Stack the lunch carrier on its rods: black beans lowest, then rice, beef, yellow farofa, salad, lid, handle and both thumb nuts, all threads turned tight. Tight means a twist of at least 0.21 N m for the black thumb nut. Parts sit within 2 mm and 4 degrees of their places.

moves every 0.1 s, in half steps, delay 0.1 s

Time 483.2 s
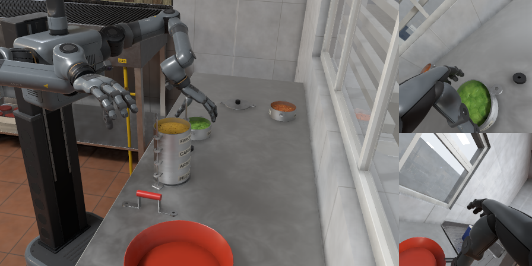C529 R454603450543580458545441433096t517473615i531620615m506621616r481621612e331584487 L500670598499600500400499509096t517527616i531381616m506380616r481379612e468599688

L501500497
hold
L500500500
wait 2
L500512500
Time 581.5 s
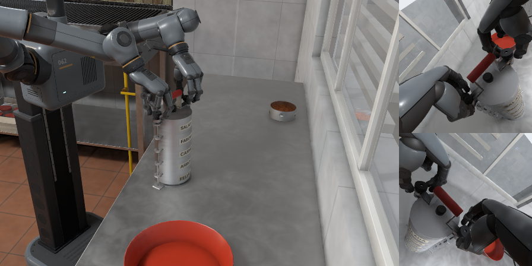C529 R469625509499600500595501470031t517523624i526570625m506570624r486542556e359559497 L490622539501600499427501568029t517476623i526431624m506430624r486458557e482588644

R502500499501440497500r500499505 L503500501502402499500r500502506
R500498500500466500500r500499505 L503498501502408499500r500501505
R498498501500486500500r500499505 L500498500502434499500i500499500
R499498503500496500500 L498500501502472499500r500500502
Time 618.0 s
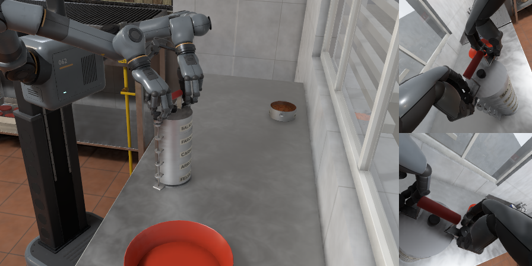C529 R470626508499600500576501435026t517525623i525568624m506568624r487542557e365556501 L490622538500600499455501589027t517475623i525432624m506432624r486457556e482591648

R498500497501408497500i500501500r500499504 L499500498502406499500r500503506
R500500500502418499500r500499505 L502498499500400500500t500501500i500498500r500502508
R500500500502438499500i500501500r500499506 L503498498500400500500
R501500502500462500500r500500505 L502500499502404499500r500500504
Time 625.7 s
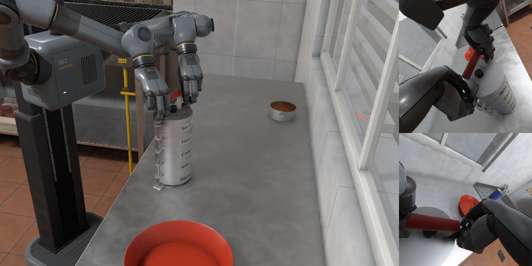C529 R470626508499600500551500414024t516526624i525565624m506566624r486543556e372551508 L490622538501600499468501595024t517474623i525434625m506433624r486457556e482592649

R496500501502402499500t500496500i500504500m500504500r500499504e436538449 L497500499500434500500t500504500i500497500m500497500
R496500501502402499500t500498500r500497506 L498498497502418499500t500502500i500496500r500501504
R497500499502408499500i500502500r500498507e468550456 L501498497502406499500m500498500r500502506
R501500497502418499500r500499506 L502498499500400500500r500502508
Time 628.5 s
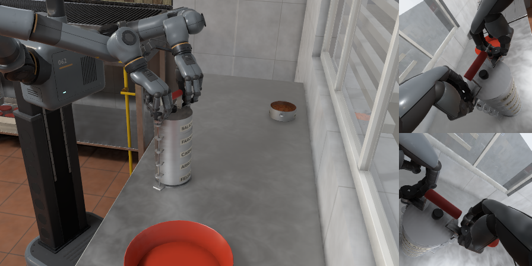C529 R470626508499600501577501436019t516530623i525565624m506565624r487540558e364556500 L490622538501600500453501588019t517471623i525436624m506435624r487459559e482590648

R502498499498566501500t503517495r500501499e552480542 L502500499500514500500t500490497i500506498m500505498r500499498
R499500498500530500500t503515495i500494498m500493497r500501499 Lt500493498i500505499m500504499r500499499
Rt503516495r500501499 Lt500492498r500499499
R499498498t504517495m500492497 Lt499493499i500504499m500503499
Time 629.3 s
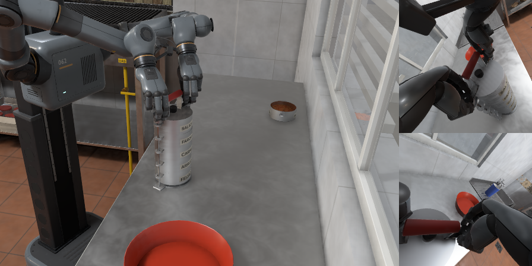C529 R470626508499600500538500407019t517529623i525565624m506565624r486543556e375552508 L490622538501600499468501595020t518472623i525435625m506435624r486457556e482592649

Rt503525491
Rt503526491i499488496m500488495
R500498500i499488497m500488496 Lt499491497i500505498m500504498
Lt499492498
Rt502518495i499492498m500492497 Lt500494499i500504499m500503499
Rt501505499i500498499m500497499 Lt500498500i500501500m500501500
R500500500500492500500t500499500i500500499m500500499 Lt500501500i500499500m500499500
R500500500500470500500t500499500i500501500m500501500 Lt500501500i500499500m500498500
R500500500500446500500t500499500i500502500m500502500 L500500500501494502500t500502500i500498500m500498500
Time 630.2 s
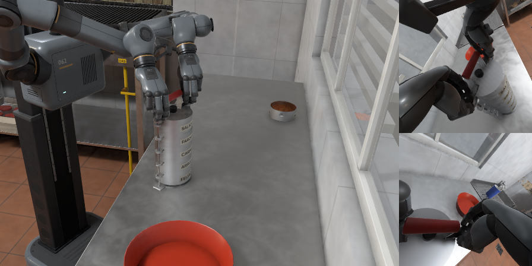C529 R470626508499600500543500410022t517527624i525566624m506566624r486543556e374552508 L490622538501600499468501595023t518473623i525434625m506434624r486457556e482592649

R498500501500420500500t500499500i500503500m500502500e440524458 L500500500501472502500t500502500i500498500m500497500
R497500499500404500500t500498500m500503500 L499500498500446500500t500504500i500496500m500496500
R496500501502402499500t500498499i500501500 L499500498502426499500t500502500m500497500
R496500501502406499500i500499500m500501500e459534465 L498500497502412499500i500497500r500501502
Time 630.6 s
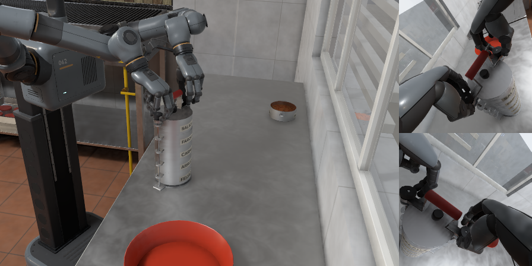C529 R470626508499600500587501451027t517525624i526569624m506569624r486543556e363558499 L490623539500600499442501581029t518476623i526430625m506430624r486457556e482589648

R499500498502412499500t500498500i500500501r500499503 L499498498500402500500t500501500i500499500r500501505
R502500499502424499500i500501500m500501500r500499505 L502498499500398500500r500502506
R500500500502450499500i500502500r500499505 L502500499502404499500t499501500r500502506
R500500500500472500500t500499500i500502500r500499505 L500500500502414499500r500501505
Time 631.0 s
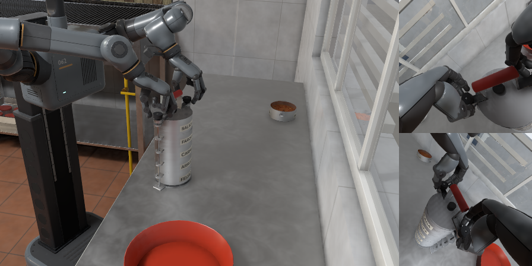C529 R470626508499600500599501511030t517523623i526569624m506570624r487542560e358565492 L490622538500600499402500521032t517477623i526429625m506429624r487459562e479581636

R500500500500488500500m500501500r500499505 L498500501502446499500
Rr500499504 L498500501502480499500r500500502
hold
hold
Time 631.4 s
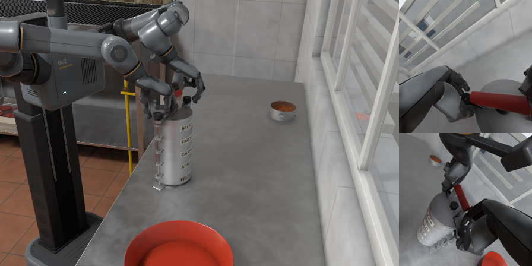C529 R470626508499600500598501519032t517522623i526571624m506571624r487541566e358567491 L490622538501600499401501487032t517477623i526429625m506429624r487460566e476579625

hold
hold
hold
L499500498
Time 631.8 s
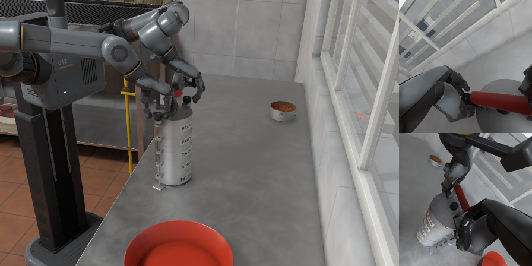C529 R470626508499600500598501519032t517522623i526571624m506571624r487541566e358567491 L490622538501600499401501488032t517477623i526429625m506429624r487460566e476579625

hold
hold
hold
Rt500505500i500496500m500496500 Lt500495500i500505500m500505500
R499500498500502500500 L497500499
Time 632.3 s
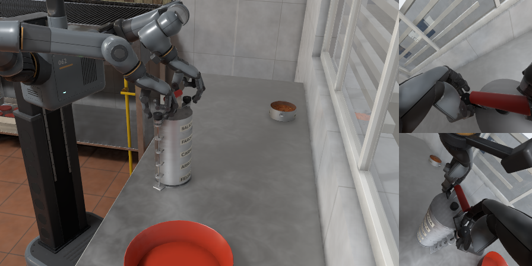C529 R470626508499600500598501519032t517522623i526571624m506571624r487541566e358567491 L490622538501600499401501488032t517477623i526429625m506429624r487460566e476579624

Ri500496500m500496500 L497500499500502500500i500505500m500505500
R500500500t500504500i500497500m500496500 L500498500i500501500m500501500
R502500499500502500500t501508498m500497499 Lt502485496i499507498m500507497r500499498
Rt502522493i499491497m500491496r500500497 L500500500500506500500t503475491i499512496m500511495r500500497
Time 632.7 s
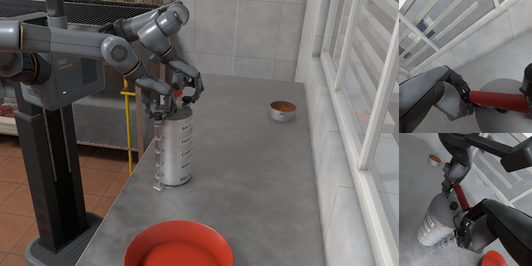C529 R469626508499600500598501518023t517527624i525566624m506566624r487541566e358567491 L490622538501600499401501489023t517473624i525434625m506434625r487460566e476579624

Rt504534485i499485494m500486493 L500500500500526500500r500500497
R501498502500506500500i499485495r500500497 L500500500500550500500t502477492i499512496m500512495r500500497
R504498502500526500500t504532487i499484495m500485494r500500497e498482511 L501500502498576501500m500512496r500500497
R503498501500548500500 L501498502498592501500t502479493r500500497
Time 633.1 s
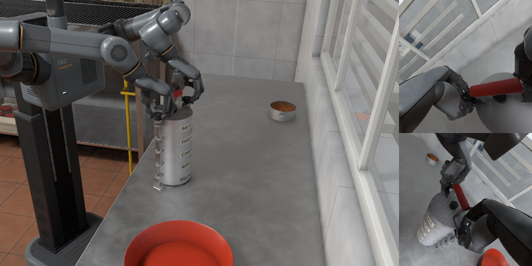C529 R469626508499600501599501512018t517530622i525565624m506565623r487541563e358567491 L490623538501600500401501516019t516470623i525435624m506435624r487460562e477579629

R504498502498568501500t504529488i499485495m500486495r500500497 L499500503500594500500i499511497m500511496r500500497
R503500501498580501500t503525491i499488496m500489496r500500497e519462531 L500500500500590500500
R503500501500590500500t503520493i499491497m500492497 L500500500498582501500t502480494i499510497m500510496r500499498
R504500499500598500500t502516495i499493498m500493497r500501498 L501500502498576501500t502482495i499509498m500509497r500499498
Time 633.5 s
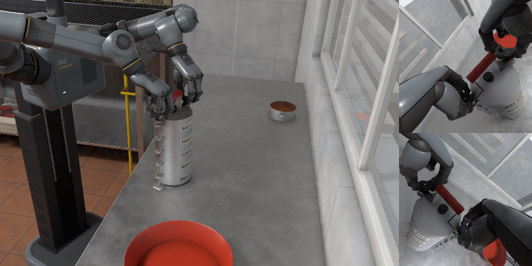C529 R470626508499600501592501460019t517530623i525565624m506565624r487541559e359560496 L490622538501600500435501576019t516471623i525436624m506435624r487460559e481585644

R503500498497598499500t502513496i500494498m500495498r500501498e563462554 L502500499500558500500t502484496i499508498m500508497
R502500499497592499500t502513497i500495499 L502500499500534500500t502486496i499507498r500499499e502510506
R502498499500566500500t502514496r500501499 L500500500501516502500t502487496i500506498m500506497
R502498499500530500500t503517495i499493498m500493498 Lt501489497i500505499m500505498r500499499
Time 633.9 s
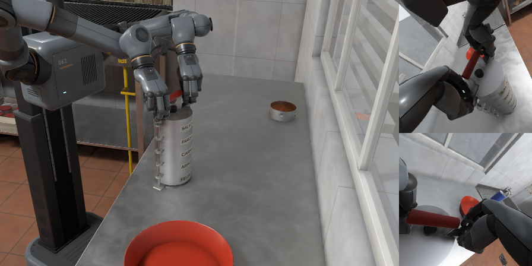C529 R470626508500600500545500410020t516529623i525565624m506565624r487542557e372552507 L490622538501600499467501595020t517471623i525435624m506435624r487458557e482591649

R499500498t503519494i499492497m500492497 L499500498500500500500t501490498i500505499
Rt503520494i499490497m500491497 Lt501487496i500506498m500506498
Rt503519494i499491498 Lt501486496
Rt501509498i500496499m500496499 Lt500493498i500503499m500503499
Rt500499500i500500499m500500499 Lt500501500i500500501m500500499
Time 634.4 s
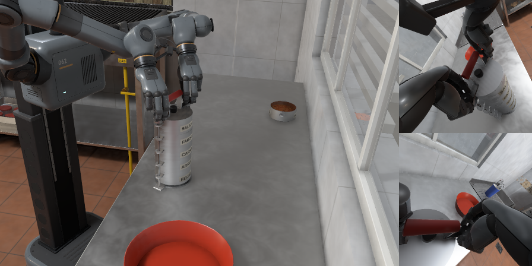C529 R470626508500600500538500408019t517529623i525565624m506565624r486542557e375552509 L490622538501600500468501595020t517472623i525435624m506435624r486458556e482591649

R500500500501482502500t500499500i500501500m500501500 L500498500500498500500t500501500i500499500m500499500
R500500500501458502500t500499500i500502500m500502500 Lt500502500i500498500m500498500
R497500499500432500500t500498500i500502500m500502500e447518461 L499500498500484500500t500502500i500498500m500498500
R497500499500410500500t500497500i500503500m500503500 L499500498500458500500t500503500i500497500m500497500
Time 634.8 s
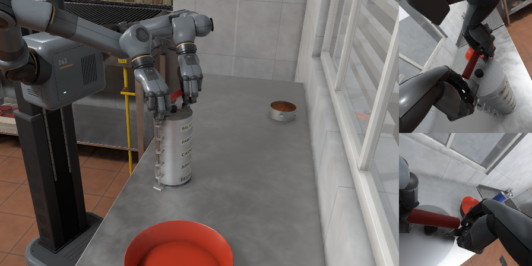C529 R470626508499600500558501418024t517527623i525567624m506567624r486542557e371553506 L490622538501600500465501594025t517474623i525433625m506433624r486458556e482591649

R497500499502402499500t500497500i500502500 L499500498500436500500t500503500i500497500m500497500
R497500499502406499500m500502500r500499502e451536460 L499500498500420500500i500497500r500501503
R497500499502412499500i500501500m500502500r500499505 L501500497500410500500m500498500r500502506
R500498500502420499500t500499500i500502500r500499505 L502500499502402499500r500502508
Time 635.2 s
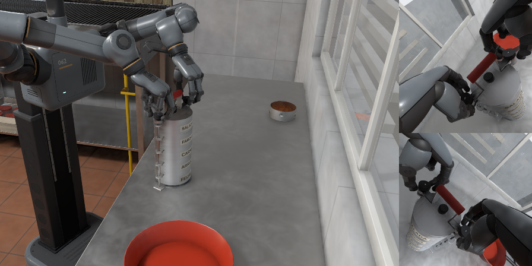C529 R470626508499600500597501476029t517524623i526569624m506570624r487542558e360560496 L490622538500600499423501564031t517477623i526430625m506430624r487458558e480584645

R502498499501434497500r500499506 L503500501502400499500
R502500499499458498500r500499505 L502498499502406499500r500500504
R500500500500480500500 L500500500502424499500
Rr500500502 L498500501502460499500r500500502
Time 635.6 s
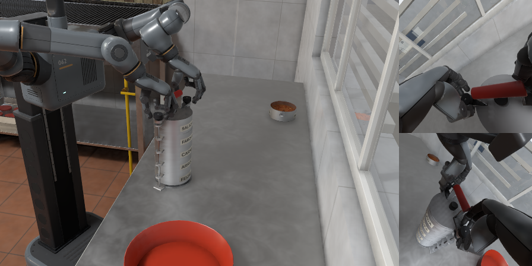C529 R470626508500600500598500518031t517523623i526571624m506571624r487540565e358566491 L490622537501600499400501498032t517477623i526429625m506429624r487460565e477578629

hold
hold
L499500503500500500500
hold
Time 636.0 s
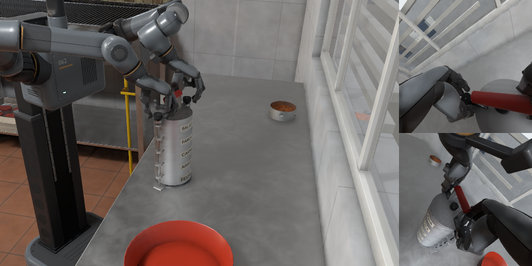C529 R470626508499600500598500519031t517523623i526571624m506571624r487540566e358567491 L490622538501600499401501487032t517477623i526429625m506429624r487460567e475578624

Ri500500501
Rt500504500i500498500m500496500 Lt500496500i500505500m500504500
R500500500i500496500 L500500500
Rt500504500i500495500m500496500 L500500500500502500500t500496500i500505500m500504500
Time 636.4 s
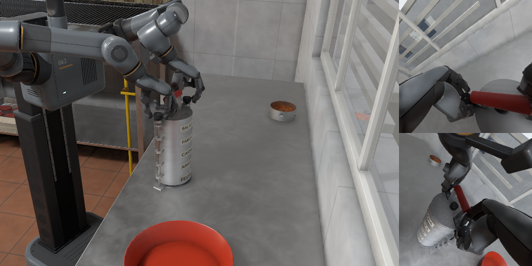C529 R470626508499600500598500519028t517525623i526570624m506569624r487540566e358567491 L490622538501600499401501487028t517476623i525432625m506431624r487460567e475578624

Rt500499500m500496500 Lt500496500m500504500
R502500499500502500500t500502500i500501500m500500501e502492506 Lt501491498i500505499m500504499r500500499
Rt501515496i500495498m500495498r500500499 L500500500500502500500t502479493i499511496m500509496r500500497
R500500500t503528491i499488496m500489495r500500497 L500500500498512501500t502477492i499512496m500510496
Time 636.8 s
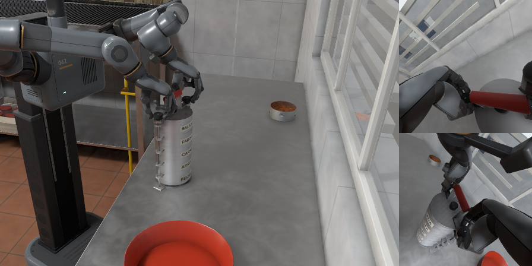C529 R470626508499600500598501518024t517526623i525567624m506566625r487540566e358566492 L490622538501600500401501488021t517472623i525435625m506435624r487460566e475578624

R500500500500502500500t504533486i499485495m500485493 L500500500498532501500t502478493i499513496m500511496r500500497
R501500502500512500500t504531487r500500497 L500498500500558500500r500500497
R501498502500532500500t503531487i499484495m500484493r500500497 L498500501500584500500t502479493m500510496r500500497
R501498502498554501500 L498500501500596500500t502480494i499511497m500509497r500500497
